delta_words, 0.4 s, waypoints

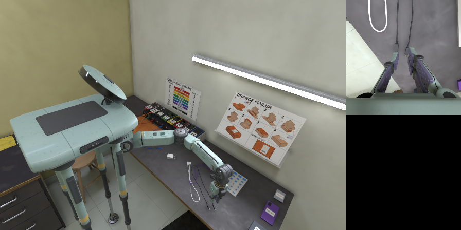R 320 973 604, -1 100 0, 94 1 34, 23. Base. Camera 1808, 4 55 84, 100 -8 0

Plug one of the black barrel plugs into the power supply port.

R right 15 near 23 cw 4 tipright 1
